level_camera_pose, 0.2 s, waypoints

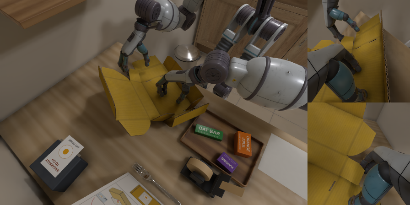R -82 554 572, 17 97 -15, -89 9 -45, 81, tips 21 8 153, 30 110 155, 6 109 155. L 77 576 415, -16 97 -19, 82 3 -58, 55, tips 21 -20 153, 30 -94 155, 6 -97 155. Base. Camera 1381, 0 84 55, 100 0 0
R480638393517597485411509455081t500500500i500500500m500500500 L519644354484597481582503442055t500500500i500500500m500500500 B500500500

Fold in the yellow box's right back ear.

R487635393513597481410503456080t500501500i500499500 L520648353486597480582500443059t502499500i502491501
